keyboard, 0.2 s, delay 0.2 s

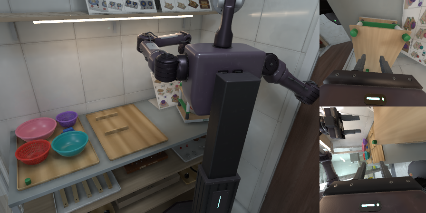R 401 522 1241, -92 39 0, 39 92 10, 41. L 230 516 1367, 32 94 7, -19 0 98, 42. Base. Camera 823, 1 48 88, 100 -2 0

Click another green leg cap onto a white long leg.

R> d7 f4 w18 i1 q1 l7 L> a41 f10 s12 q4
